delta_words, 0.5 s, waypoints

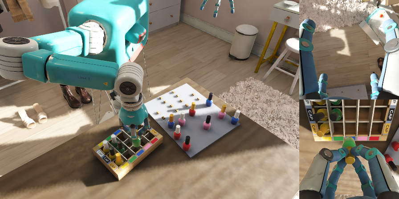R -54 542 425, 0 100 0, 100 0 0, 10, tips 0 -11 124, 12 0 123, 0 13 124, -12 0 122. L 321 390 1054, 0 100 0, -33 0 -94, 126, tips 0 73 123, 73 0 123, 0 -73 123, -73 0 123. Base. Camera 692, -1 68 73, 100 1 0

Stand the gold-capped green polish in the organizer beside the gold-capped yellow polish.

R left 34 down 29 near 12 tipaway 0 close 10t500513493i482500490m501481490r514500492 L right 0 tipaway 0 B500500500
